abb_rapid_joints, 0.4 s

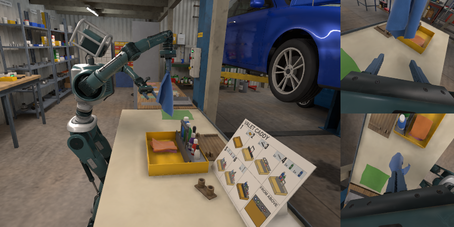R joints 130 4 -110 46 122 -107 90, 532 -79 440, 8 -9 -99, -78 -62 0, 3. L joints 110 63 -124 129 -115 10 -156, 435 88 205, 44 -77 -46, -86 -50 1, 70. Torso joints 425. Base. Camera 306 -1448 588, 17 93 -31, 99 -16 4
T_ROB_R: MoveAbsJ [130.2,4.3,-109.6,45.9,122.5,-107.1,90.1], vmax, fine, tool0;
T_ROB_R: g_MoveTo 2.9;
T_ROB_L: MoveAbsJ [110.1,62.7,-123.8,129.2,-115.1,10.0,-155.5], vmax, fine, tool0;
T_ROB_L: g_MoveTo 70.3;
Set_torso [425.0];
Set_base [0.0,0.0,0.0];

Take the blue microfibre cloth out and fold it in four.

T_ROB_R: MoveAbsJ [130.1,4.1,-109.1,45.2,122.1,-107.6,89.9], vmax, fine, tool0;
T_ROB_R: g_MoveTo 0.0;
T_ROB_L: MoveAbsJ [111.1,62.5,-124.6,129.3,-114.5,9.8,-155.6], vmax, fine, tool0;
Set_torso [470.3];
Set_base [0.0,0.2,0.0];
